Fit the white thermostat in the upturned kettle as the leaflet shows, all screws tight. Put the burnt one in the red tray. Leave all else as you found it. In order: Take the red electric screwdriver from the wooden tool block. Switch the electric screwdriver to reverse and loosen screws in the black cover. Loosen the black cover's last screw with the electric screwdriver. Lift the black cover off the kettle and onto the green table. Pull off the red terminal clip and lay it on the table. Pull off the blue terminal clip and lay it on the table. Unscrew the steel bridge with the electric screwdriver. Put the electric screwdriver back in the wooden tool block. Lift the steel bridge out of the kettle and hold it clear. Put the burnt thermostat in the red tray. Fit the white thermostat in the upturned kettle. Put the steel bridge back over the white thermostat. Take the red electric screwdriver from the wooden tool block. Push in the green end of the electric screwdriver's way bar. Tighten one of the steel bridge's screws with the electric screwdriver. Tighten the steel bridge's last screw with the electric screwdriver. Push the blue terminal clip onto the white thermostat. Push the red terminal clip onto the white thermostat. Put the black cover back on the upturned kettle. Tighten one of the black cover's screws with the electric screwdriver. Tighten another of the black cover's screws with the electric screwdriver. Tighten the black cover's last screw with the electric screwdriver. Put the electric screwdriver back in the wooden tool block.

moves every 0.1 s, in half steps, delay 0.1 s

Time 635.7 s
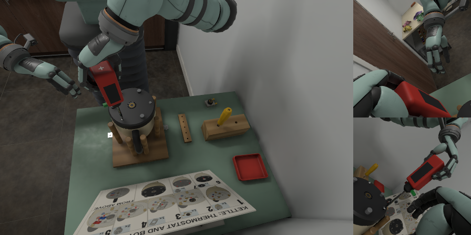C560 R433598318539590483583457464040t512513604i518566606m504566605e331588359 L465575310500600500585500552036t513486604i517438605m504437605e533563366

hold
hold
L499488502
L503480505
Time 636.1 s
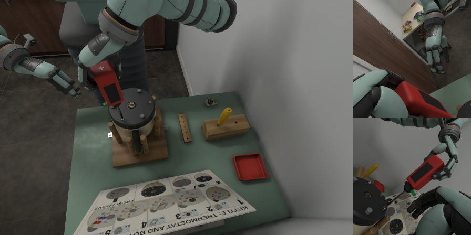C560 R433598318539591483583457464040t512513604i518566606m504566605e331588359 L465575310500600500586499552036t513486604i517438605m504437605e533563366

L519478520e516498511
L537480536
L553488552
L566494559
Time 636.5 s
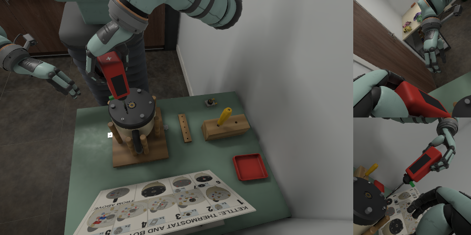C560 R433598318539590483583457464040t512513604i518566606m504566605e331588359 L470572315500600500585500552036t513486604i517438605m504437605e537562368

L567496562500500500500
L561498556
L539508537
L518514518e510520524
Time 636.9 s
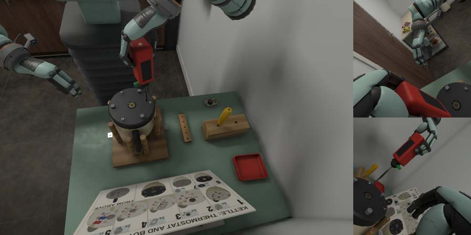C560 R433598318539591483583457464040t512513604i518566606m504566605e331588359 L484572328500600499585501552036t513486604i517438605m504437605e549562382

L505508506500500500500e500518508
Le501504502
hold
hold
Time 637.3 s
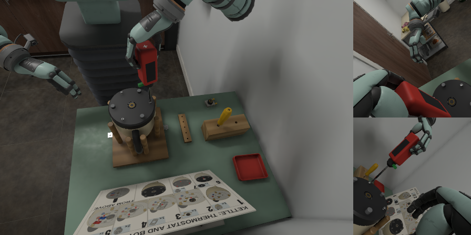C560 R433598318539591483583458464040t512513604i518566606m504566605e331588359 L485575328500600499585501552036t513486604i517438605m504437605e551565385

hold
L500498506
L500502508
L498504506
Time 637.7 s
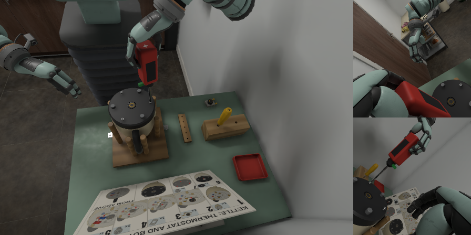C560 R433598318539591483583457464040t512513604i518566606m504566605e331588359 L485575329500600499585501552036t513486604i517438605m504437605e551565386

L499504504
hold
L499498502
hold
hold
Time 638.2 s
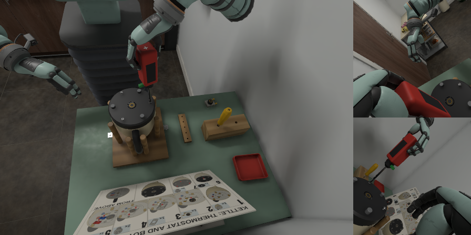C560 R433598318539591483583457464040t512513604i518566606m504566605e331588359 L485577329500600499585501552036t513486604i517438605m504437605e551566386

hold
L499506502
L499514502t502466489m500513496
hold
L501512502
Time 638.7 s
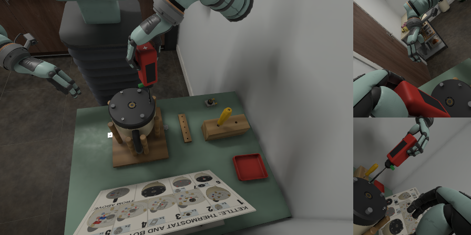C560 R433598319539590483583457464040t512513604i518566606m504566605e331588359 L485577330500600499585501552036t512486604i517438605m504437605e551567387

hold
hold
hold
L502512501
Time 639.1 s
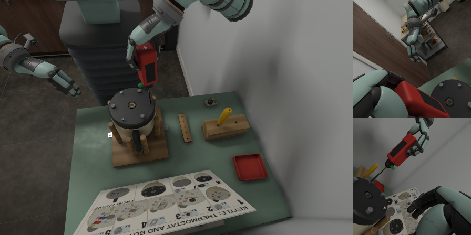C560 R433598318539590483583457464040t512513604i518566606m504566605e331588359 L485577330500600499585501552036t511486604i517438605m503437605e551567386

hold
hold
hold
L502512501
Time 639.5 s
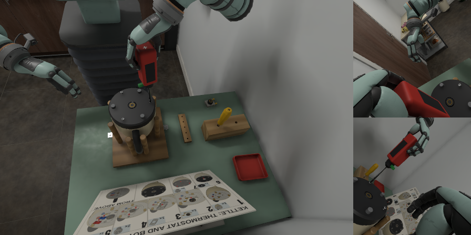C560 R433598318539590483583457464040t512513604i518566606m504566605e331588359 L485577330500600499585501552036t511486604i517438605m503437605e551566386

hold
hold
hold
hold
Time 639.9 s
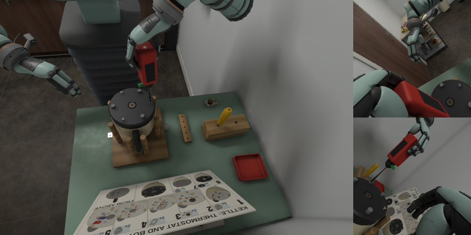C560 R433598318539590483583457464040t512513604i518566606m504566605e331588359 L485577330500600499585501552036t511486604i517438605m503437605e551566386

hold
hold
hold
L504514501
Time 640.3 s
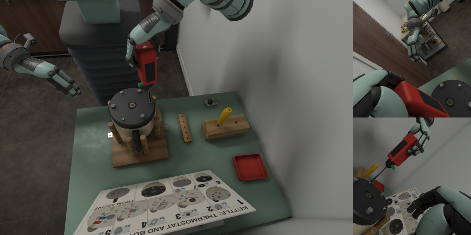C560 R433598318539590483583457464040t512513604i518566606m504566605e331588359 L485576330500600499585501552036t511486604i517438605m503437605e551566386

hold
L502514501
hold
hold
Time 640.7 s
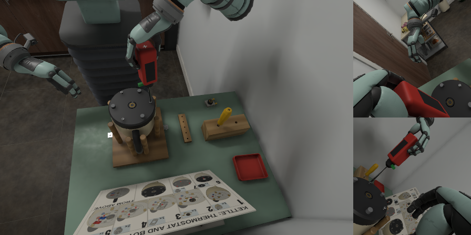C560 R433598319539590483583457464040t512513604i518566606m504566605e331588359 L485576330500600499585501552036t511486604i517438605m503437605e551566386

hold
hold
hold
hold
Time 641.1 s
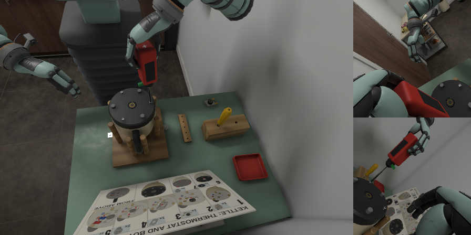C560 R433598319539590483583457464040t512513604i518566606m504566605e331588359 L485576330500600499585501552036t511486604i517438605m503437605e551566386

L502514501
hold
hold
L504512501
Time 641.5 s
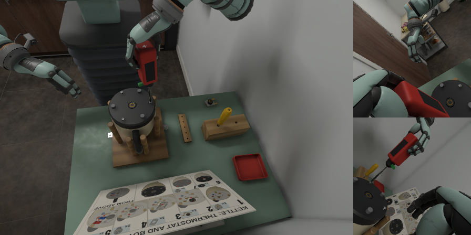C560 R433598318539590483583457464040t512513604i518566606m504566605e331588359 L485576330500600499585501552036t511486604i517438605m503437605e551566386

L504504501
L502498501
L500498500
hold
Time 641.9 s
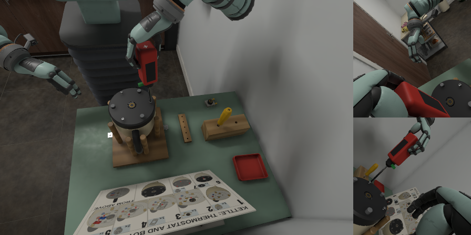C560 R433598318539591483583458464040t512513604i518566606m504566605e331588359 L485576329500600499585501552036t511486604i517438605m503437605e551565386

hold
hold
hold
hold
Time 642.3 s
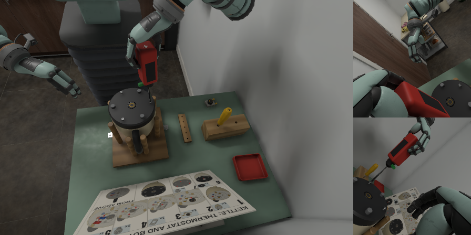C560 R433598318539590483583457464040t512513604i518566606m504566605e331588359 L485576330500600499585501552036t511486604i517438605m503437605e551565386

hold
hold
hold
hold
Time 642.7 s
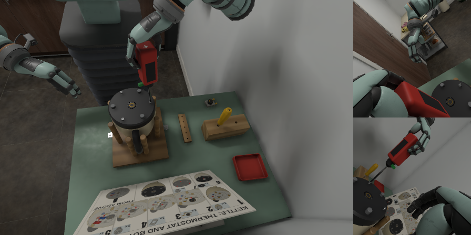C560 R433598318539591483583457464040t512513604i518566606m504566605e331588359 L485576329500600499585501552036t511486604i517438605m503437605e551565386

hold
hold
hold
hold
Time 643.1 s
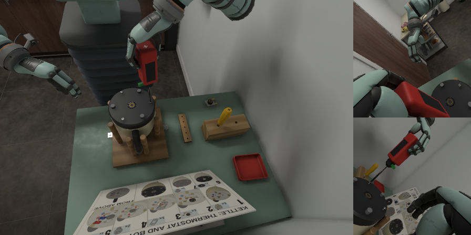C560 R433598318539591483583457464040t512513604i518566606m504566605e331588359 L485576329500600499585501552036t511486604i517438605m503437605e551565386

hold
hold
hold
hold
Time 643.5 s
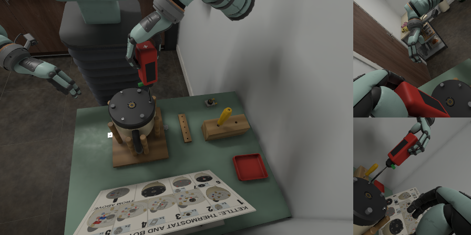C560 R433598318539591483583457464040t512513604i518566606m504566605e331588359 L485576329500600499585501552036t511486604i517438605m503437605e551565386

hold
hold
hold
hold
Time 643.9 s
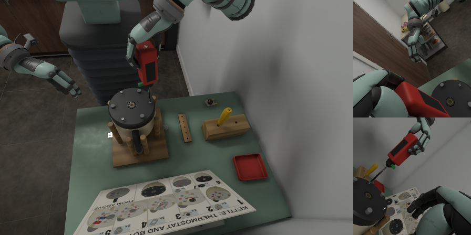C560 R433598318539591483583457464040t512513604i518566606m504566605e331588359 L485576329500600499585501552036t511486604i517438605m503437605e551565386

hold
hold
hold
hold
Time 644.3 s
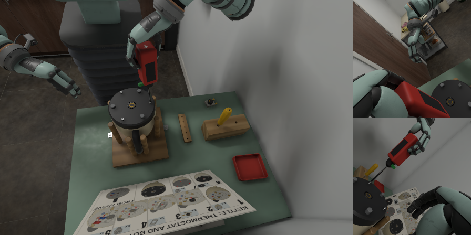C560 R433598318539591483583457464040t512513604i518566606m504566605e331588359 L485576329500600499585501552036t511486604i517438605m503437605e551565386

hold
hold
hold
hold
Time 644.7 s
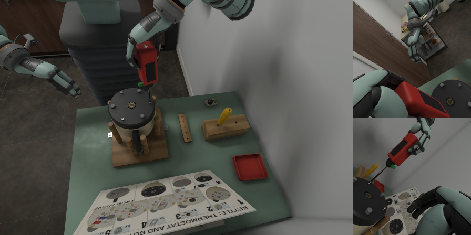C560 R433598318539591483583457464040t512513604i518566606m504566605e331588359 L485576329500600499585501552036t511486604i517438605m503437605e551565386

hold
hold
hold
hold
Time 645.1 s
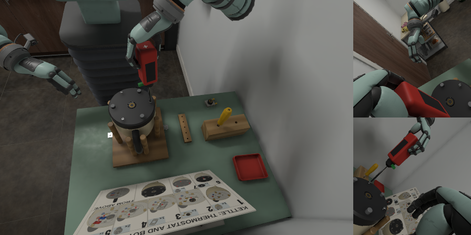C560 R433598318539591483583457464040t512513604i518566606m504566605e331588359 L485576329500600499585501552036t511486604i517438605m503437605e551565386

hold
hold
hold
hold
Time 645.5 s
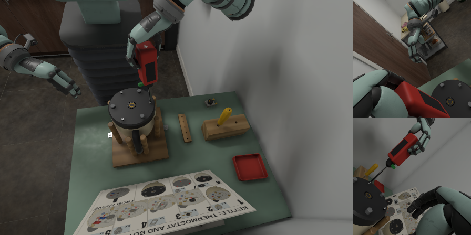C560 R433598318539591483583457464040t512513604i518566606m504566605e331588359 L485576329500600499585501552036t511486604i517438605m503437605e551565386

hold
hold
hold
hold
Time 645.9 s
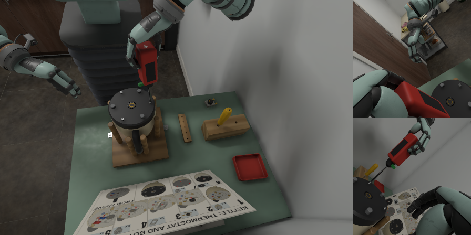C560 R433598318539591483583457464040t512513604i518566606m504566605e331588359 L485576329500600499585501552036t511486604i517438605m503437605e551565386

hold
hold
hold
hold
